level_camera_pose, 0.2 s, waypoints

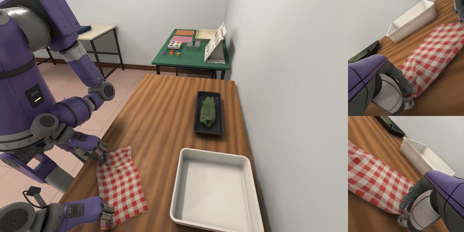R -231 568 175, 13 99 5, 92 -14 38, 13, tips 15 34 123, 22 61 127, 4 65 126, -14 66 124. L -318 568 388, 14 99 1, -99 14 -4, 10, tips 16 -37 123, 21 -63 126, 3 -61 126, -14 -67 124. Base. Camera 1395, 0 66 75, 100 0 0
R442642294513599505592486538013t500500500i500500500m500500500r500500500 L420642347514599501401514496010t500500500i500500500m500500500r500500500 B500500500

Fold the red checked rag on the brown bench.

R441637293512599505592487538057t500475501i499520498m500517499r502515498 L420640347514599500401514498057t499527501i499480499m500482500r502489498 B501501500
